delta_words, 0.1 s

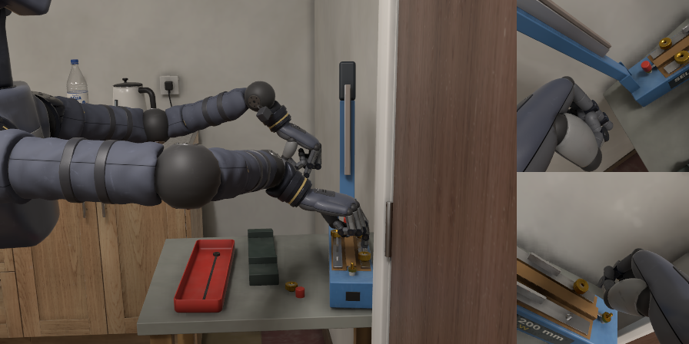R 166 424 1109, 31 95 -3, 94 -31 -11, 0, tips 27 77 98, 14 72 126, 6 43 73, -10 40 66, -21 39 59. L 101 373 1428, 0 100 0, -99 0 11, 0, tips 21 -44 80, 18 -47 124, 6 -43 74, -10 -40 66, -23 -38 59. Base. Camera 525, -1 24 97, 100 2 0

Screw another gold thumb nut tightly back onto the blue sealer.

R away 2 tipaway 0t498502498i501495500m500500500r500500500l500500500 L right 1 down 1 away 1 tipaway 0t500500500i500500500m500500500r501500500l500500500 B500500500
